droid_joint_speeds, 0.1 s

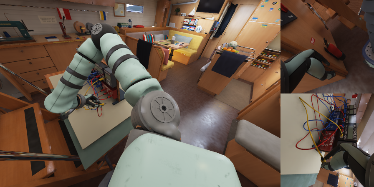R joints 113 63 -128 119 128 -122 155, 356 -359 995, -57 -35 -75, 53 -85 -1, 2, tips 10 29 105, 14 48 107, 5 38 53. L joints -27 31 -24 75 8 3 14, 131 339 537, 0 0 -100, -99 17 0, 13, tips 13 -21 105, 13 -57 105, 5 -37 62. Torso joints 280. Base. Head -72 40. Camera 62 -80 1415, 17 -73 -66, -95 -30 8

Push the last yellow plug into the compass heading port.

[-0.04, 0.51, 0.28, 0.12, -0.76, -0.10, -0.90, 1.00, 0.005, 0.010, -0.005, 0.000, 0.000, 0.000, 0.000, 0.000, 0.000, 0.00, 0.00, 0.00, 0.00, 0.00, 0.00, 0.00, 0.84, 0.000, 0.000, 0.000, 0.000, 0.000, 0.000, 0.000, 0.000, 0.000, 0.000, 0.000, 0.000, 0.00, 0.00, 0.00]
